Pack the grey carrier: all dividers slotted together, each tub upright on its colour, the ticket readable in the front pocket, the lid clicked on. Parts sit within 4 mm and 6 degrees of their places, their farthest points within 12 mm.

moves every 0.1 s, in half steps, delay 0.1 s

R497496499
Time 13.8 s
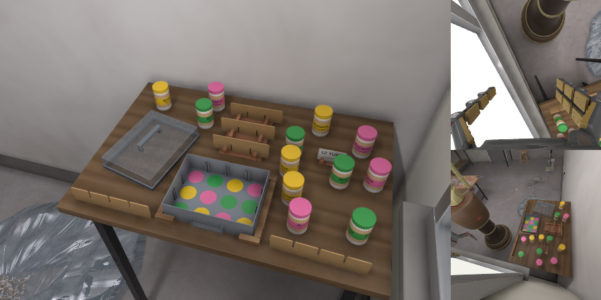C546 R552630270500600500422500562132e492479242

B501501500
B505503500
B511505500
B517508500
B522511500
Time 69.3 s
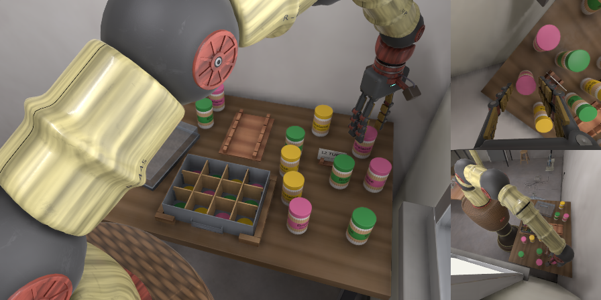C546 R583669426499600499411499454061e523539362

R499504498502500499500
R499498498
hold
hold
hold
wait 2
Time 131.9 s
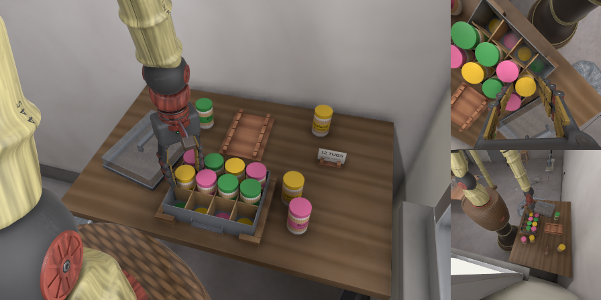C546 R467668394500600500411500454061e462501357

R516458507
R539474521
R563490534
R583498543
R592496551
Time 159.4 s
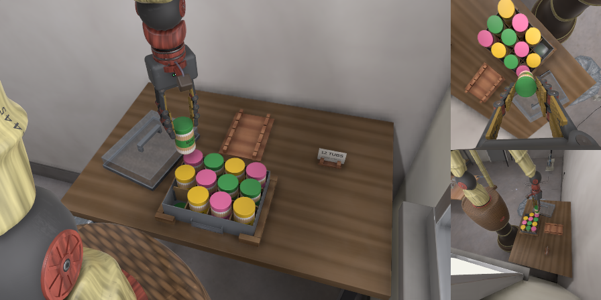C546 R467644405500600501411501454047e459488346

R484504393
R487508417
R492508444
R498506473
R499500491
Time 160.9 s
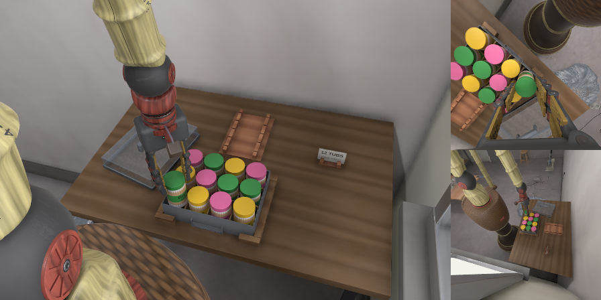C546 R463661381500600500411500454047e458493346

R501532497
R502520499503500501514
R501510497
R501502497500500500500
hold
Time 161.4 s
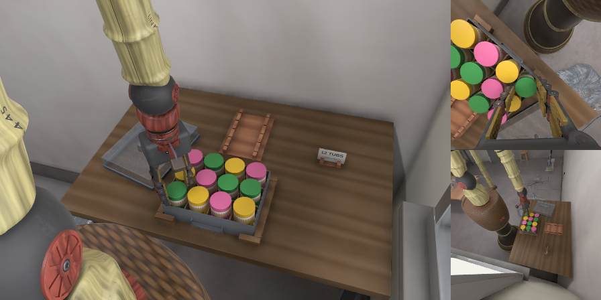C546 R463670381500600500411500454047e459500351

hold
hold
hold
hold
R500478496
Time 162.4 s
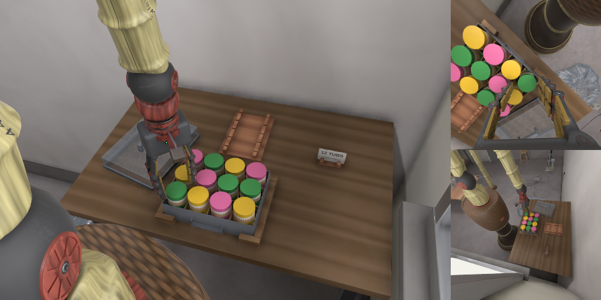C546 R465662381500600500412500453061e459495347

R582496527500482500500
R598496534500478500500
R606494536500476500500
R606494536499476498500
R606496536501474497500
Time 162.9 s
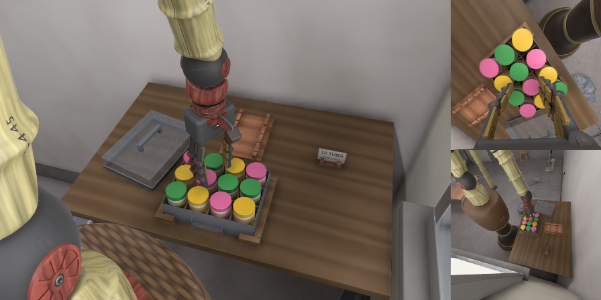C546 R488662390499600500422499437061e472496349

R607496537501474497500
R607496537501476497500
R607496537501476497460
R606498536501474497460
R606498536501474497460
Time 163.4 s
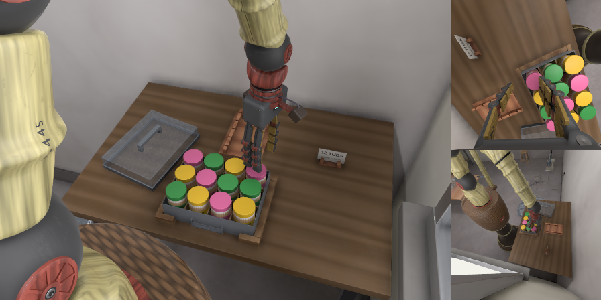C546 R516662400499600499438499421061e487502351

R606498538502476499500
R605500537502476499500
R605504537501476497460
R604508535501476497465
R601514534502476499500
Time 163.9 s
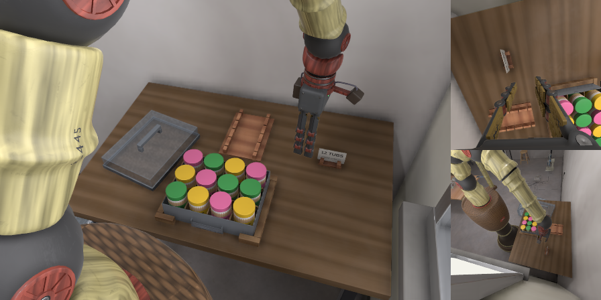C546 R544663411499600499458499409040e502513355

R592520531502478499500
R565526521501484497500
R535526511502492496500
R513514502
R502500499502500499500
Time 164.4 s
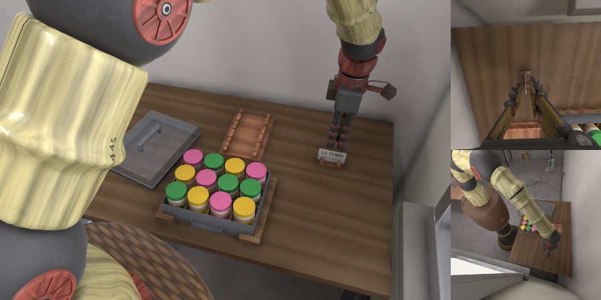C546 R562670417499600500471499404017e512526359

hold
R499498498
hold
hold
hold
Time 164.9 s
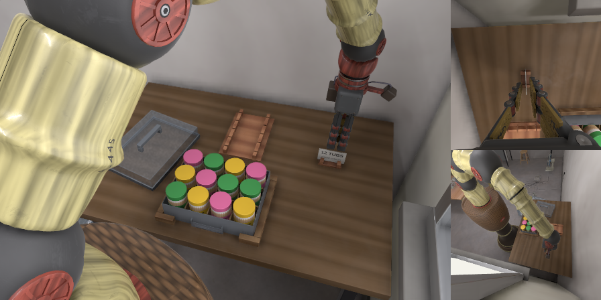C546 R562670417500600500471500404017e513527359

R499498498
hold
hold
hold
R494506499
R488516500500502500500
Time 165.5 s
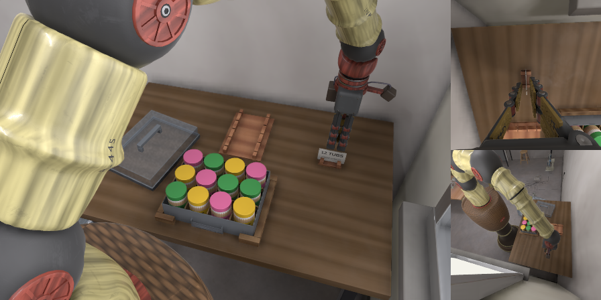C546 R562670417500600500471500404017e513527359

R488524500
R491524501502502499482
R494522499
R497516495
R501504497
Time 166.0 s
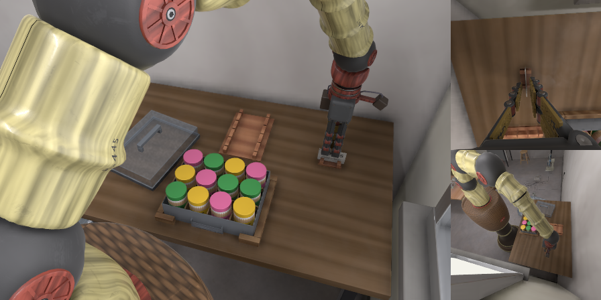C546 R559677418500600500470500405017e513531361

hold
hold
hold
hold
hold
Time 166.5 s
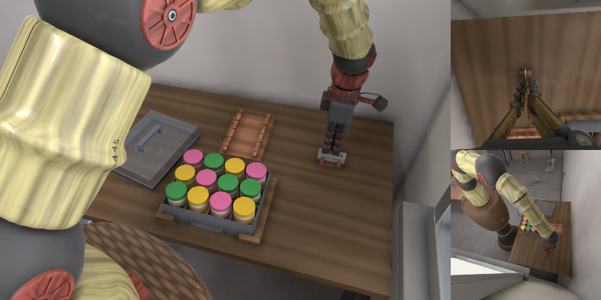C546 R559677418500600500470500405001e513532361

hold
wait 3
R500478496
R498456497
R497426495
R492410491
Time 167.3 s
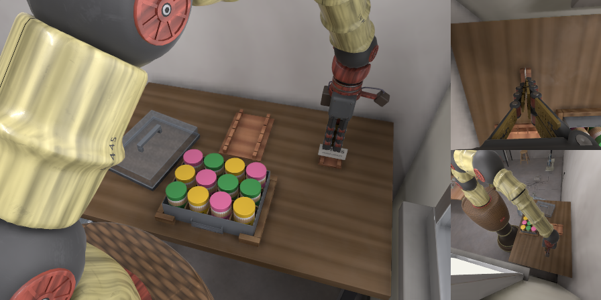C546 R559672418500600501470501405001e512528360

R478404483500500500500
R459414471500500500500
R438444456502500499500
R422474445503500498500
R412494437503500498500
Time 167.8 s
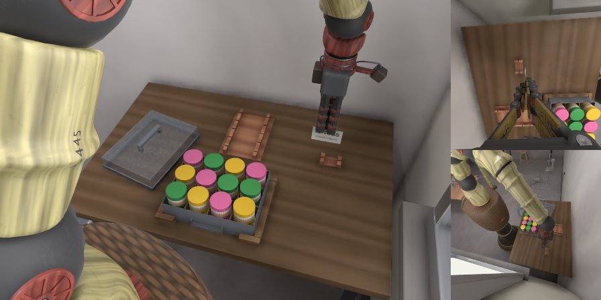C546 R549653411502600502470503405001e504509352

R408496434503500498500
R407498433503500498500
R408498434504500500500
R408498434504500500500
R408498434506500499500
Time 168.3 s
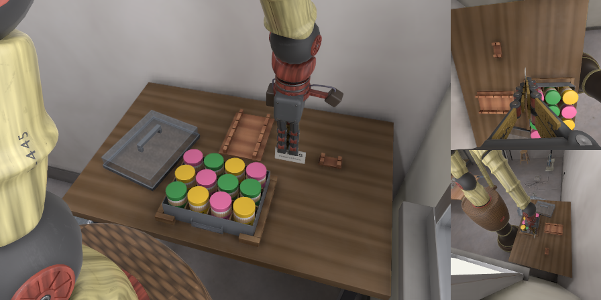C546 R525652394505600507470508405001e491496343

R407498433506498499500
R407496433506498499500
R408496434504500500500
R408498434506500501500
R408500434507500500500
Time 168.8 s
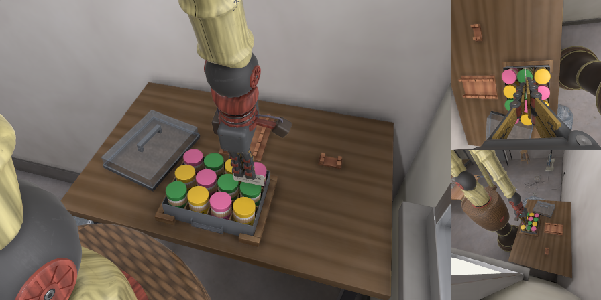C546 R500652377507599512470514406001e477488333

R409500436507500500500
R415510442507500500500
R428522451506500501500
R452532471504500502500
R477534489
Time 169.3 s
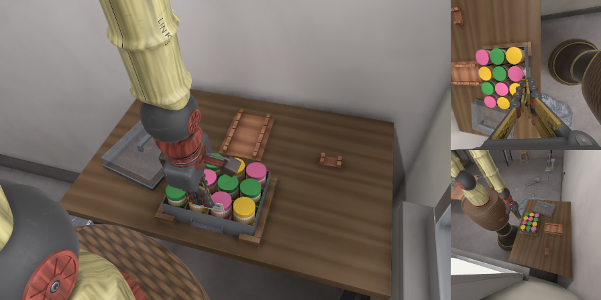C546 R479656362508598519470520407001e467485328

R496540500501498506500
R503544505504500510500
R503542505504500510500
R500534504504500507500
R501516502
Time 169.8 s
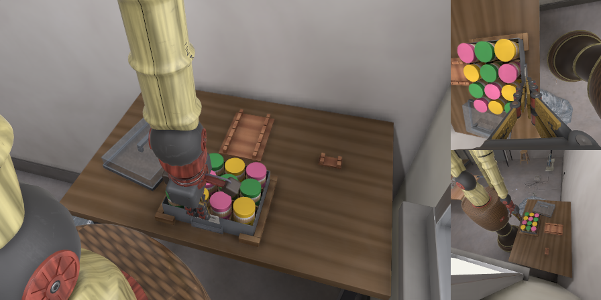C546 R478667364501598521470520407001e472495338

R499502498
hold
hold
R502498499
R502502499
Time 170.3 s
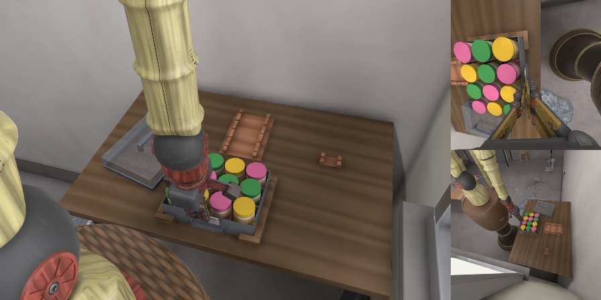C546 R478668364501598522469521407001e474497340

R503506501
R503508501
R501508502
R500508500
R502508499
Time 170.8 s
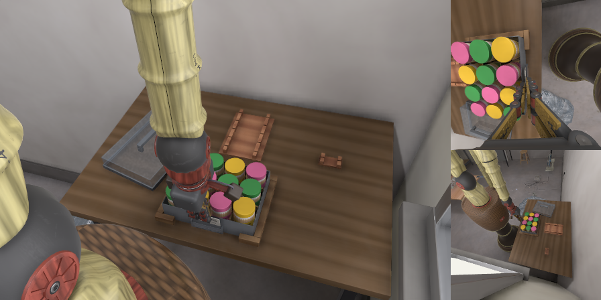C546 R478671365501598522469521407001e475499342

R502508499
R503504498
R502502496
R502500496
R501502497
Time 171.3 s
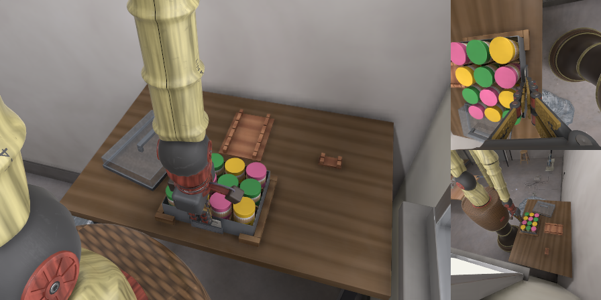C546 R479673365501598522469521407001e476501343

hold
hold
hold
R500498496500500500510
Re515500528
R501496497
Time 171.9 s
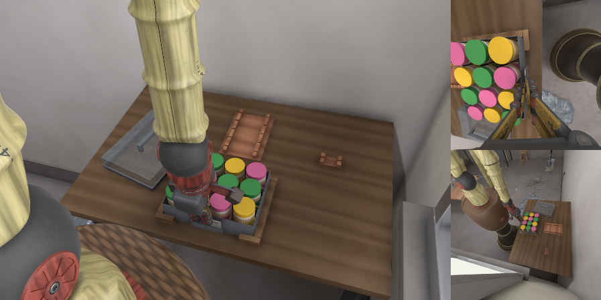C546 R479674365501598522469521407001e476502343

hold
hold
R501498497500500500493
hold
hold
